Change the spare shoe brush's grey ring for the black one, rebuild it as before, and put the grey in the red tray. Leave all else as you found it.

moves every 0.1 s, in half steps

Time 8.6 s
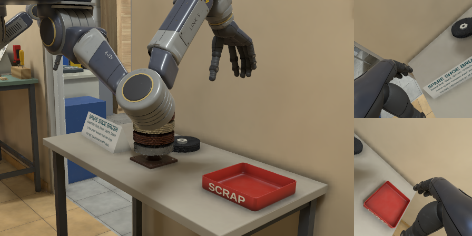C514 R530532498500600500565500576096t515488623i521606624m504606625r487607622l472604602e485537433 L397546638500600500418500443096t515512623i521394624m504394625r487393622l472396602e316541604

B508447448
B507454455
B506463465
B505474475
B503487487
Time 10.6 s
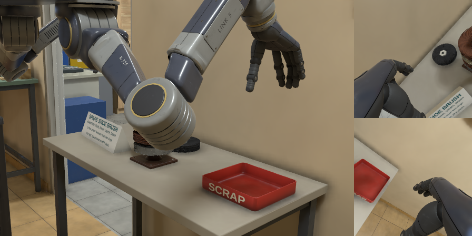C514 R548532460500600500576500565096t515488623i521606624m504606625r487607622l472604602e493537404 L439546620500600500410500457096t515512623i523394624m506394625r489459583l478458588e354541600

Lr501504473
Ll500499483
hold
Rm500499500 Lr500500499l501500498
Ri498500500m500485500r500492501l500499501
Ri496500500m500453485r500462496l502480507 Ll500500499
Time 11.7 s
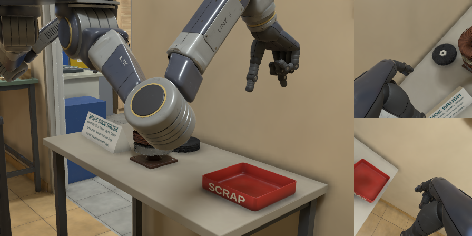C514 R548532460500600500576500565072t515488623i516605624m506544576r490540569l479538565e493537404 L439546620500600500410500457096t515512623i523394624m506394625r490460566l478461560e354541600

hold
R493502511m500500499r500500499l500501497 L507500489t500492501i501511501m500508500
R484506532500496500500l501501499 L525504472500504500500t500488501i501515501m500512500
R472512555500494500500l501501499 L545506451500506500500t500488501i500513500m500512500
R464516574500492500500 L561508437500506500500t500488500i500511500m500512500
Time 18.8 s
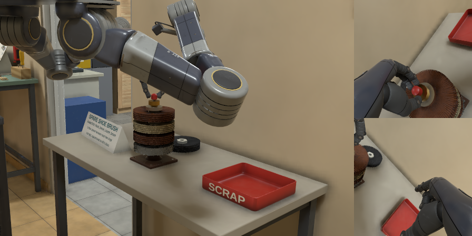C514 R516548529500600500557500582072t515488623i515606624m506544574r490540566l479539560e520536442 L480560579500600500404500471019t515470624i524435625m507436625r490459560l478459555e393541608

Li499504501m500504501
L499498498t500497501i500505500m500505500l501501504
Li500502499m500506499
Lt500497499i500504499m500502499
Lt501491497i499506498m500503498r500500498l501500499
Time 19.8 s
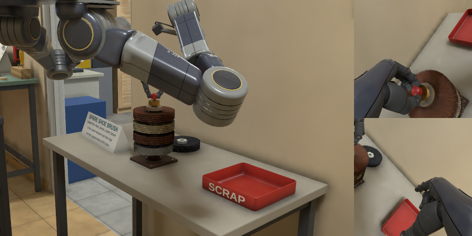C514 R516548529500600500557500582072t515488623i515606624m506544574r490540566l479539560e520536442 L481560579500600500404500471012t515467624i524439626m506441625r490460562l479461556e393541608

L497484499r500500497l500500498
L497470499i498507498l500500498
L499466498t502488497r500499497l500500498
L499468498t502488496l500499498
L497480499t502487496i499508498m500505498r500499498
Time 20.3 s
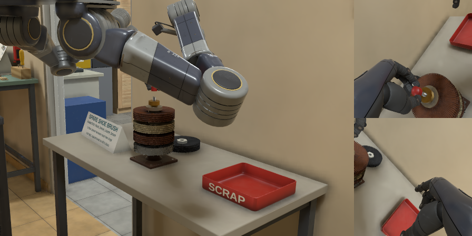C514 R516548529500600500557500582072t515488623i515606624m506544574r490540566l479539560e520536442 L481554578500600500404500471012t515467624i524439626m506441625r490459558l479460553e396537609

Lr500499498l500499499
Ll500499499
Lr500499499l500499499
R497500502500502500500t500504501i500496501 L498500504
R483502519500510500500t500512501i500489501 L489502525e476500502
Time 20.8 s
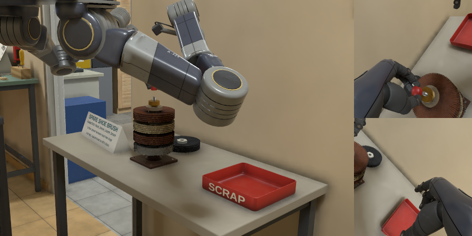C514 R516548529500600500557500582071t515489623i515604624m506544574r490540566l479539560e520536442 L480553579500600500404500471011t515467624i524439626m506441625r490458556l478459551e396537609

R469506539500520500500i500488501 L479506551500496500500t503486496i498509497m500506498r500499499e454506504
R455510558500528500500t500513500i500487500 L466512577500494500500e437514499
R449512571500532500500t500512500i500488500 L461516592499494498500e429520493
R445514573500534500500t500507501i500493501r500500499e510464621 L461522596499492498500m499506497e430520487
R444514571500534500500t501523498i501477498m500500497r500500497l500500498e505438617 L462532594500492500500
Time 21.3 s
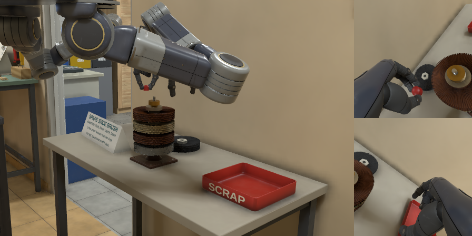C514 R503552547500600499578501562041t515508625i516584626m506544574r490540566l479539560e525530467 L471558602500600500406500465011t515467624i524439626m506442625r490457556l478459551e379541608

R446512570502534499500t500506500i500494500m500499500r500500499l500500499e497422615 L462544586501494502500
R446512570502534499500t501524496i502479496m500500498r500500499l500500498e484422613 L465554580500494500500
R446514570500534500500t499491500i499511500m500500502r500500502l500500501e466426614 L469564575500494500500
R447512572500534500500i499511501e453430610 L471572570502494499500
R449512571501534502500r500500501e442432600 L474578563502494499500
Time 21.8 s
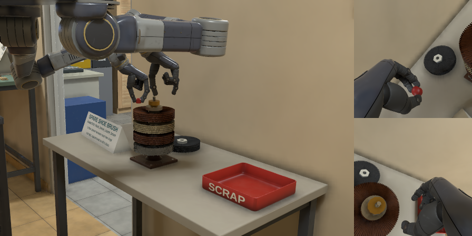C514 R489556567501600499594500534034t515514624i515581625m506544574r490540566l479539559e518510499 L463575624500600499408500460011t515467624i524439626m506442625r490457556l478459551e367549601

R448512567503534501500e433444592 L477582557
R458508554502528499500e436462574 L478582554503496501500
R467506540500520500500e449486552 L477584552503494501500
R484502521501512502500e472500528 L478584554500494500500
Re494500506 L480584553t502485495m500504498
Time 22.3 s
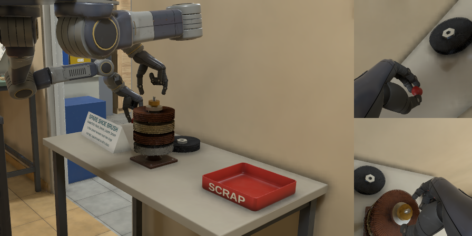C514 R480558579500600499599500515038t515510624i515582626m506544575r490540566l479539560e504501516 L456599640500600499410500456011t515467624i524439626m506442625r490457556l478459551e364556595

L483580542502498499500
R500500496 L486572529502498499500
L492556514
L498538504
L501518497
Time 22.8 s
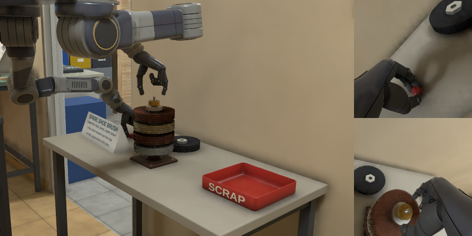C514 R480558579500600500599500515038t515510624i515582626m506544575r490540566l479539560e504501516 L454615646500600500410500456011t515467624i524439626m506441625r490457556l478459551e366560592

hold
hold
hold
R501498497
R502498496
hold
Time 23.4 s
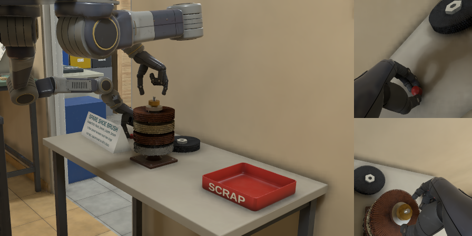C514 R480558579500600499599500515038t515510624i515582626m506544575r490540566l479539560e504501516 L454615646501600500410500456011t515467624i524439626m506441625r490457556l478459551e366560591

hold
hold
R500514496t501506501i500496500 Lt501493498i499505498m500503499
R500530493 L501498497t500501500i500501500m500501500
R501536495t500505500i500495500 Lt500501500i500499500m500498500
R500534496t500504500i500495500 L499496498t500502500i500497500m500497500
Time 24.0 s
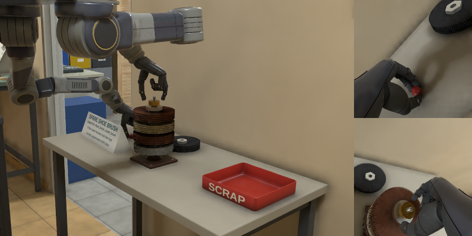C514 R481562578500600499599500515031t515515625i515579626m506544575r490540566l479539560e505504516 L454615646500600500410500456013t515468624i524439626m506441625r490457556l478459551e367560591

R500520496t500503500i500494500 L498478497t500503500i500496500m500496500
Rt500503500i500494500 L498456497t500508500i500491500m500491500r500501502l500501501
Rt500504500i500494500 L499440498t500513500i499487499m500486500r500502506l501503503e492478518
Rt500505500i500494500 L501436497r500501504l501502505e492474523
Rt500505500i500499500 L501442497m500493500r500501503
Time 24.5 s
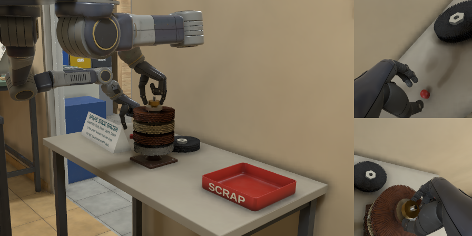C514 R481566578500600500599500515022t515521625i515572626m506544575r490540566l479539560e505506516 L454604646500600500410500456039t515480624i524425625m506426625r490459560l479461554e364556594

Rt500505500 L501454497i500499500r500501505
Rt500505500 L498472497l500499503
Rt500506499i501490498m500500499 Lr500500504
Rt501520494i503474493m500500497r500501498l500500498 Ll500500502
Rt503533487i505462485r500500497 Ll500500501
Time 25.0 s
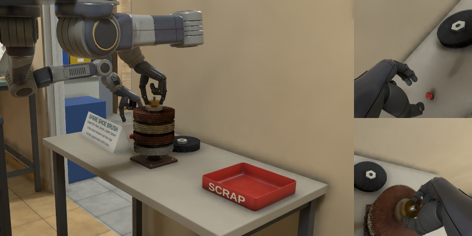C514 R481566578500600500599500515017t515525625i515571626m506544573r490540566l479539559e505506516 L454598646500600500410500455043t515483624i524424625m506424625r490460565l478460558e364555596

Rt504537484i506460482m500500497r500500497l501500497 L501498497l500500501
Rt505538483i506460481m500500497r500500497
Rm500500497r500500497l501501498
R499498498t505537484m500500497r500500497l501501498
Rm500500497r500500497l500500498 Ll501501501
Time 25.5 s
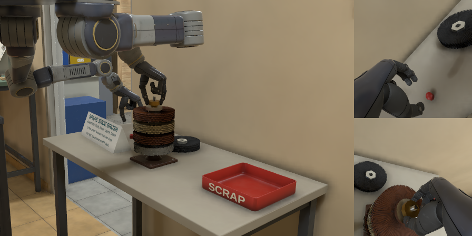C514 R481566578500600499599500515016t515526624i515570626m506544569r490540561l479540555e505506516 L454598646500600500410500456043t515483624i524424625m506424625r490460566l478460559e364555596

R498498497500496500500m500500497l500500498
R498498497500482500500m500500497r500501497l500500498
R498498497500468500500e520486479
R498498497501460502500m500501497l500501498
R499498498501458502500
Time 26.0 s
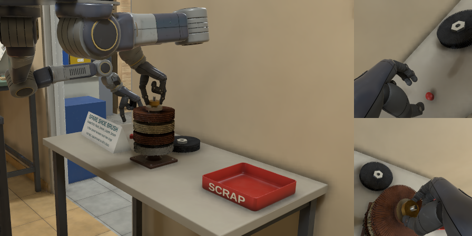C514 R481566578500600499595500531016t517526624i514570626m507544565r490541557l479540553e508504512 L454598646500600500410500456043t515483624i524424625m506424625r490460566l479461560e364555596

R499498498502458499500t502537484r499501499
R497498499502456499500
R497498499500446500500e530492460
R499498498500436500500t502537484r500501499l500501499
R499498498501430502500e538498439
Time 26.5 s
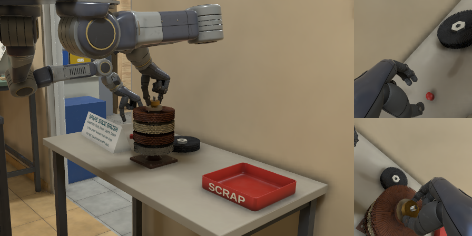C514 R481566578501600499566500575016t517526624i514570626m507545563r490542556l478541551e516502501 L454598646500600500410500456043t515483624i524424625m506424625r490460566l479461560e364554596

R499498498501428502500
R497498499501428502500e526502446
R497498499500428500500
R497498499500428500500
R497498499501428502500e513514467
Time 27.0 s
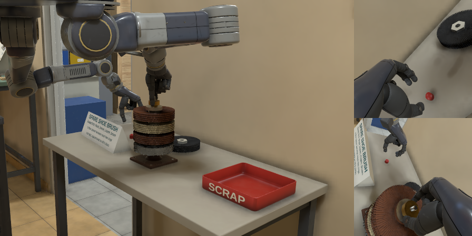C514 R481566578501600499505501600016t516526624i514569625m507545563r490543556l478542551e524504487 L454598646500600500410500456043t515483624i524424625m506424625r490460566l479461560e364555596

R497498499503428501500
R496498498503432501500
R496498498502456499500
R496498500500484500500
Rt501538484
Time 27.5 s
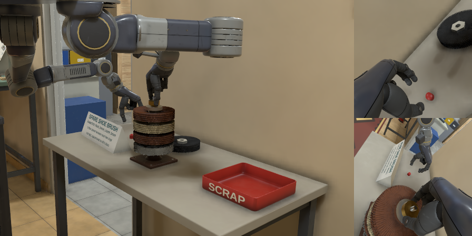C514 R481566578500600500460500592017t516525624i514569625m507545563r490543556l478542551e525509484 L454598646500600500410500456043t515483624i524424625m506424625r490460566l479461560e364554595

hold
hold
Lt500503501i499495501m500504498
Lt500512502i497486502m499520487
Lt501522500i495477500m499527471
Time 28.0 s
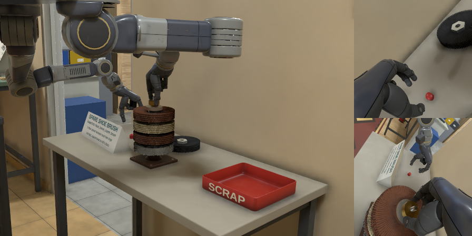C514 R481566578500600500460500592017t515525624i515569625m507545563r490543556l478542551e525509484 L454598646500600500410500456047t514487625i523418627m506431621r490460566l479461560e364554595

Lt501524498i494477498m500526458
Lt500518497i494485497m501512465
Lt500509498m501504483
Lm500501494
Lm500500497
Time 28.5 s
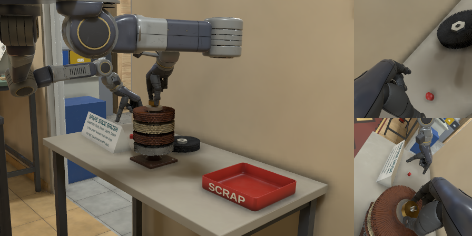C514 R481566578500600500460500592017t515525624i515569625m507545563r490543556l478542551e525509484 L454598646500600500410500456070t515512623i515396624m506457577r490460566l479461560e364554595

Lm500500497
hold
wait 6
R499496491t501533487i506466486
R504496484t500515496i503485496
R509496479t501499500i500499500
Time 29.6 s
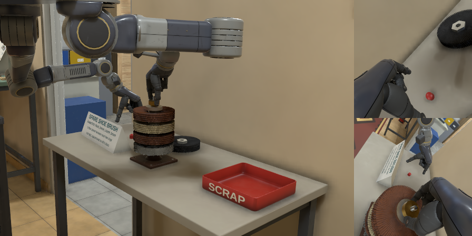C514 R481566578499600501460499592017t514526624i515571626m507545563r490543556l478542551e525510483 L454598646500600500410500455070t515512623i515396624m506456574r490460566l479461560e364554595

R509494472t501497500i499500499
R494496462499506498500t501494500i500499499e506484483
R479498455499512498500t500493500i500496499e505474481
R486500452497514499500t500489500i502497499m500499504r500500503l500498503
R509500456499516498500t500490500i501498499m500498507r500499504l500499503
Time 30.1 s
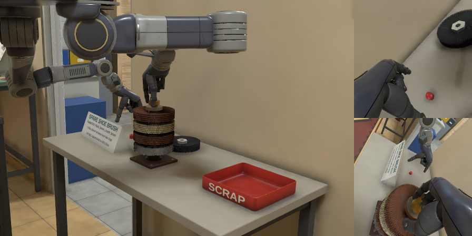C514 R478565570499600501466499594029t515519624i515583626m507544564r490542556l478542551e527506477 L454598646500600500410500456070t515512623i515396624m506456574r490460566l479461560e364555596

R532500472499516498500i501499499m500499508r500498507l501498506
R548500491499516498500m500500506l501499503
R555502512499518498500t500500501i499497500m500501504r500500504
R555502528498520497500i495498500m500500503r500500502l500500502
R539502540500522496500t500501500i493507500r500500502e493486532
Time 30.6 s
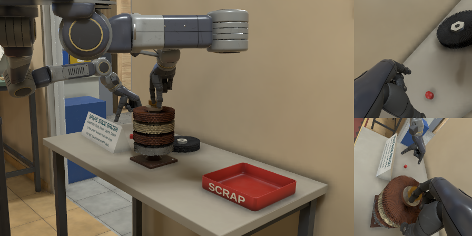C514 R484564567499600500475499597029t515513624i521569624m507544573r490541563l478540556e527506473 L453597645501600500410501456070t515512623i515396624m506456574r490460566l479461560e364555596

R497506539499520498500i494516502r500500502e492484542
R458504524499518498500i494519502r500500502l500500502e489484545
R437500504499516498500i496515500e490482538
R439498482499514498500i499508499e494488522
R458498467499514498500i500501499l501499501e499488505
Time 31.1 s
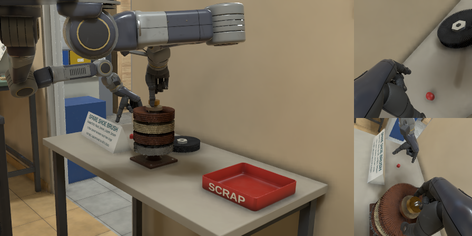C514 R478565573500600500492500600038t515514624i512589625m507543574r490541566l478540559e525502482 L454598646500600500410500455070t515512623i515396624m506456574r490460566l479461560e364555596

R490500462499514498500i502497500
R516502463500516500500i502494501
R538500474500516500500i502491501
R553500488499516498500i498488501
R559502506498520497500i494486500
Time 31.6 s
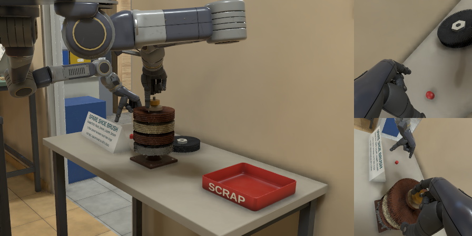C514 R477564566499600501502499600040t515513624i522592625m507543574r490541566l479539560e526501477 L453598646501600500410500455070t515512623i515396624m506456574r490460566l479461560e364555596

R559502522498524497500i490485500e496494514
R545504530499526494500i488486499
R528504532499528494500i486489498
R507504524497528495500i485490498
R479504503498524497500i489485498
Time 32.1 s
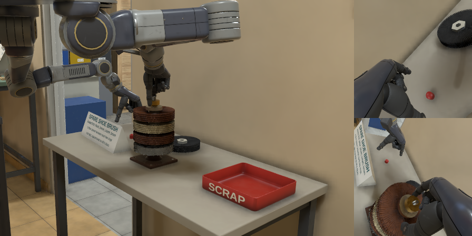C514 R480565574499600500517500599036t515514624i513586625m507543574r490541566l479539560e524501485 L454598646500600500410500456070t515512623i515396624m506456574r490460566l479461560e364554596

R459500480501520497500i497485499e484492539
R458498464499518498500e491490521
R484500456497516499500i499482499e501494497
R520500454497518499500i500480499
R548500468499518498500
